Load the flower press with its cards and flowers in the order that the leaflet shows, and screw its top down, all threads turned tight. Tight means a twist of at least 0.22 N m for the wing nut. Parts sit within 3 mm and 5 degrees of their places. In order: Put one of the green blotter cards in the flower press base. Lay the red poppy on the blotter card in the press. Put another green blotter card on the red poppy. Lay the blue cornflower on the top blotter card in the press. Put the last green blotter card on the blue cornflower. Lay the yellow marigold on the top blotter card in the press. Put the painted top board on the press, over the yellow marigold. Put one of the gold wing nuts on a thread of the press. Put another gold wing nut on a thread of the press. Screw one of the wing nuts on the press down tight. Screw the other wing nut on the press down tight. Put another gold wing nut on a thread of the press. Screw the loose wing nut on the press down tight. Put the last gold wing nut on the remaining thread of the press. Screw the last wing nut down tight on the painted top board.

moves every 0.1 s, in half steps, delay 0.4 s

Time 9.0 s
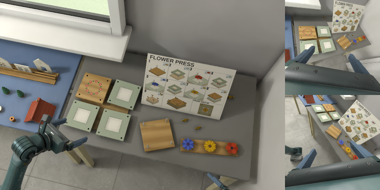C565 R551766290462563568556457571110e561798218 L438761342556566551574488434110e380780271

hold
B500501500
B502504502
B503508503
B505512505
B507516506
B508520508
B509524510
B511527511
B512529512
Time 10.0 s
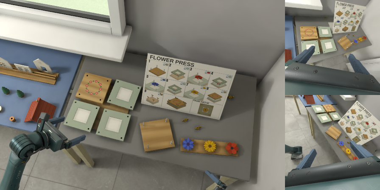C565 R548766294461563568555457571110e559798223 L435761345555566551575488435110e376780274

B513532513
B514534514
B515536514
B515538515
B515539516
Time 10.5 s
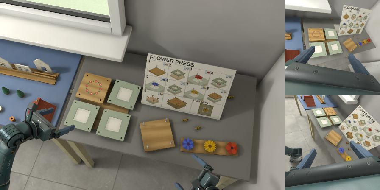C565 R538766308459563566553457573110e552798236 L424761355553566553577488437110e368780281

B516539516
B516540516
B516540516
B515539516
B515537515
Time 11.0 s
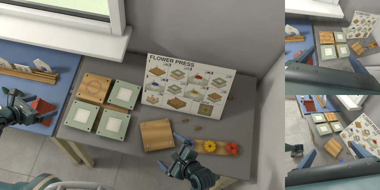C565 R520766331455563564548457576110e536798262 L402761371550566556581488442110e350780295

B514536514
B514534514
B513532513
B512529512
B510526511
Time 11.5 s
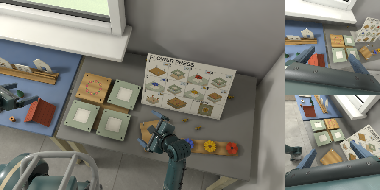C565 R501766352451563561544457579110e522798284 L381761385547566559584488447110e333780306

B509523509
B508520508
B507516506
B505512505
B503508503
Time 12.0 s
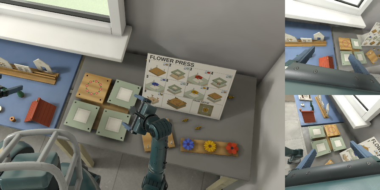C565 R487766366449563559540457581110e512798298 L366761395544566561586488450110e323780313

hold
hold
hold
hold
R499502502501500498500
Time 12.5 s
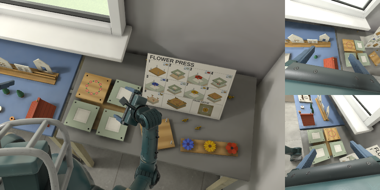C565 R479766374448563558539457582110e505798306 L357761400543566562587488452110e316780317

R504504501501498496500
R508506502502494492500
R509508505506492489500
R512510508507490485500e507498498
R517514507506488481500e507498498
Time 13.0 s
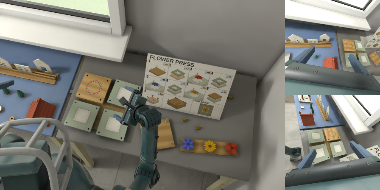C565 R479767374448563558538456581110e506798305 L357761400543566562587488452110e316780317

R520516509507486479500e513496498
R524518510510484476500e518498495
R528520511511482472500e520496496
R531522510510478468500e521494494
R534526511511476466500e523492493
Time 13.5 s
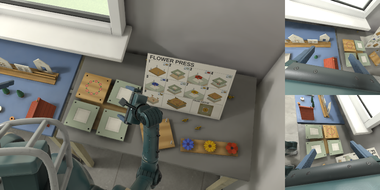C565 R482769375451566557527449582110e507798305 L357761400543566562587488452110e316780317

R540528513510474463500e526492491
R544530512510470461500e528492492
R549530509509468459500e528490492
R552532508507466458500e530490491
R556532507508462456500e531488489
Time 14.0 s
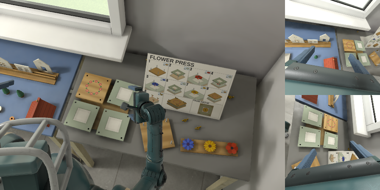C565 R490776379460573555493437578110e514796303 L357761400543566562587488452110e316780317

R563532505506460454500e531488487
R566532504504458453500e533486487
R569532501500456452500e533484487
R574534498498454453500e532484485
R579530496496452453500e533482483
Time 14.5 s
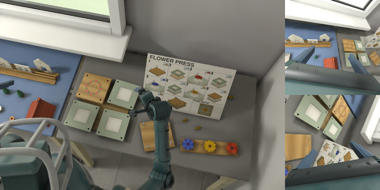C565 R502783381472581552451442565110e521794301 L357761400543566562587488452110e316780317

R580530492494452452500e533482483
R583528489492450453500e533482483
R585528483489448457500e533482481
R588524480486448458500e531480481
R589522478484450459500e529480482
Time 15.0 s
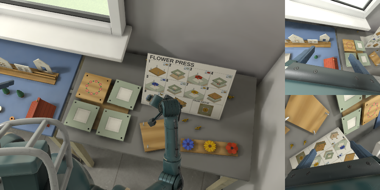C565 R522792382489589545411472535110e530790297 L357761400543566562587488452110e316780317

R588520475481450460500e529480482
R587518469479450462500e527480479
R588512467475450465500e526478479
R587510464475452467500e525478481
R585510462474454471500e523480480
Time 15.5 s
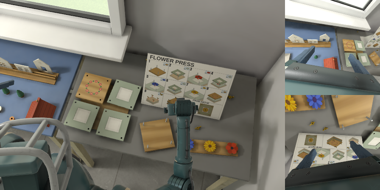C565 R545799378508593535401512490110e538785293 L357761400543566562587488452110e316780317

R582508459472456475500e521480479
R578504458472456476500e521480481
R572502458471458478500e519482481
R570500457471462480500e518482483
R566498458472466483500e516482482
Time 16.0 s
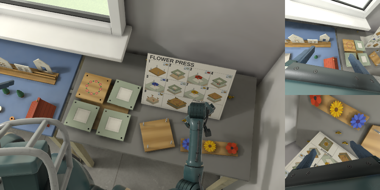C565 R568803369525594522424534445110e545779287 L357761400543566562587488452110e316780317

R561496459473468485500e514484483
R555494459474470488500e511486485
R550496461476474490500
R544496466477476493500
R539496468479480493500
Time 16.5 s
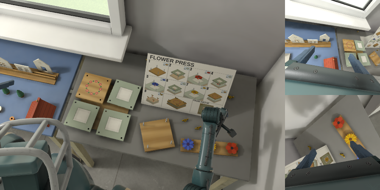C565 R588803358538592509456527414110e550774282 L357761400543566562587488452110e316780317

R532496470483482495500e506494489
R527496475485486495500
R523496480489488496500
R517496486490492497500
R511498491494494498500
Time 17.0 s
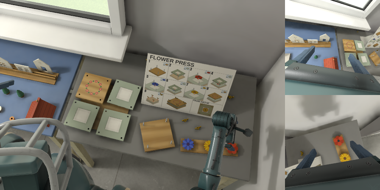C565 R602802348546589499481508402110e553770278 L357761400543566562587488452110e316780317

R506498495
R501500496
hold
R500500500
hold
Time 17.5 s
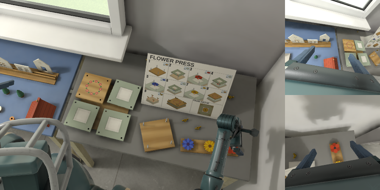C565 R606801344548588495490500400110e554768277 L357761400543566562587488452110e316780317

hold
hold
R499500502
hold
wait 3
L506500502501502498500
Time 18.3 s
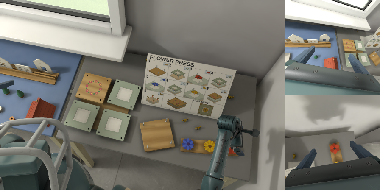C565 R606801344548588496490500400110e554768276 L357761400543566562587488452110e316780317

L514498502502504494500
L526496504503508490500
L538494506505512485500
L550490507506516481500e505506506
L560484509508518475500e506506508
L569478507510520469500e510510509
L576472505510522463500e513516512
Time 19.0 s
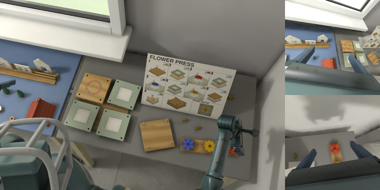C565 R606801344548588496490500400110e554768277 L360761400547564561585486450110e317780317

L580466504509522459500e513516512
L581456502509522452500e516516516
L579448502508520448500e518518516
L575442503505518443500e519520519
L568436505502516440500e521520521
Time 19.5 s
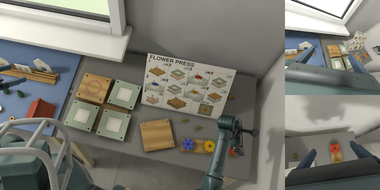C565 R606801344548588496490500400110e554768277 L379755402573542554567469433110e319783321

L558434510497512436500e524520522
L547436517492508432500e526520523
L538442527486504433500e528520524
L530452539479498435500e530518526
L524470551469496438500e529516528
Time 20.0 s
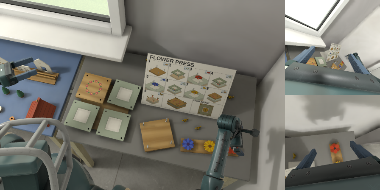C565 R606801344548588496490500400110e554768277 L397742403591502542537449423110e323787325

L523492562460492441500e529516528
L526518571451490449500e530514531
L535546576444488457500
L546574573437488468500e532510531
L558600562431490478500
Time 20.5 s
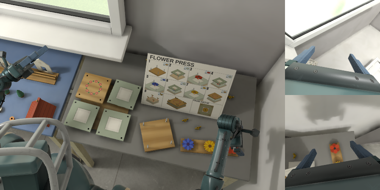C565 R606801344548587496490500400110e554768277 L407729412578456545497426432110e330792332

L577616543432492491500e535504536
L597602518442496505500e544504545
L619582489454502521500e553498557
L630566461462510534500e557488564
L631560438469518545500e559482565
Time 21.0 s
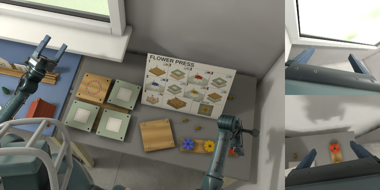C565 R606801344548587496490500400110e554768277 L417744431555463575471407476110e339795341

L623560421475524553500e560476563
L609560407482530557500
L589562398488534563500
L567564395494534567500
L543562398497536568500e550460549
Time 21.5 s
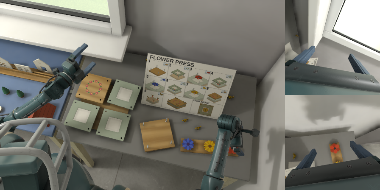C565 R606801344548587496490500400110e554768277 L448766427560508579492402517110e353794356

L521558406502536568500e544456545
L501552416504534566500e540454540
L487548427507534563500e538456533
L475542440508532561500e535458530
L467536452509528557500e532460525
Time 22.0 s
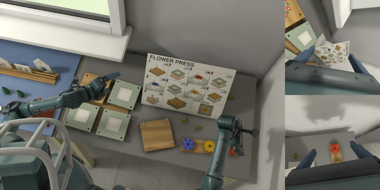C565 R606802344548588496490500400110e554769277 L470784398561557556558420518110e370783372

L461526463510524554500e527462521
L460520473510522547500e524466516
L464514482508518540500e519470514
L468510488508514534500e515476511
L474506490506512527500e512480508
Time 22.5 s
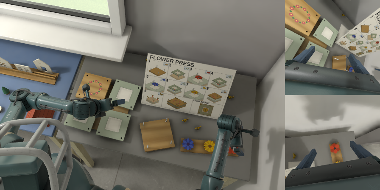C565 R606801344548588496490500400110e554768277 L466794382538580546591460494110e378774379

L481504494505508518500e509486505
L489502496503504511500
hold
hold
L499500502
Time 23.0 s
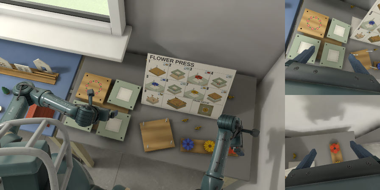C565 R606801344548588496490500400110e554768277 L456798377515586548597497476110e383765383

hold
hold
hold
L500510500500500500460
L498522499500500500460e492494504
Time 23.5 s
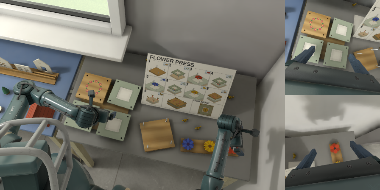C565 R606801344548588496490500400110e554768277 L455798377512586549597500475110e383765383

L496542501500500500460e488492505
L495556503500500500460e486506498
L495566503500500500460e486522491
L496564501500500500464
L496550501
L497532501
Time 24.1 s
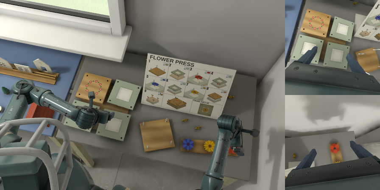C565 R606801344548588496490500400110e554768277 L455804377513586549597500475086e381765383

L498516499
hold
hold
hold
hold
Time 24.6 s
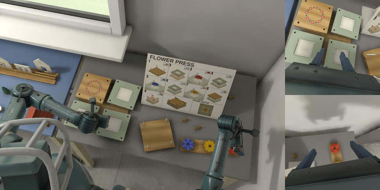C565 R606801344548588496490500400110e554768277 L454817377512586549597500475046e379770381

L500504500
L500512500
L500526500
L500534500498498499500
L498538499
L498536499
L498528499
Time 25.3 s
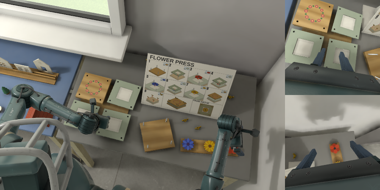C565 R606801344548588496490500400110e554768277 L454818377512586549597500475046e379770381

L499518497
L500508500
hold
hold
L500500500
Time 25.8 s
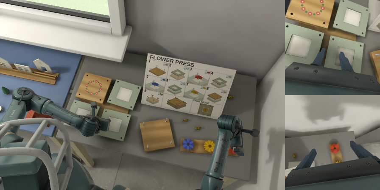C565 R606801344548588496490500400110e554768277 L453827377512587548597500476046e378774379

hold
L500504500
L500506500
L500508500
L501508498
L501508498
L500508500
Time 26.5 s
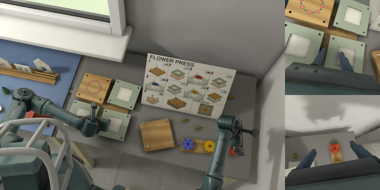C565 R606801344548588496490500400110e554768277 L453829377512587548597500476046e378774379

L500510500
L500510500
L500500500
hold
hold
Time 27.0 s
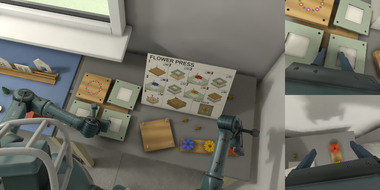C565 R606801344548588496490500400110e554768277 L453831377512587548597500476046e378775378

hold
hold
hold
L499500502502500501485
L497500501
hold
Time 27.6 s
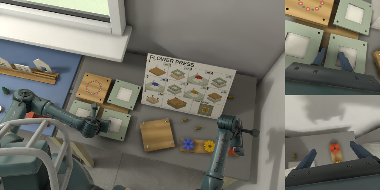C565 R606801344548588496490500400110e554769277 L453831377512587548597500476046e378775378

L500498500499498502500
L500488500
L500474500500500500500
L500458500
L500446500
L500450500
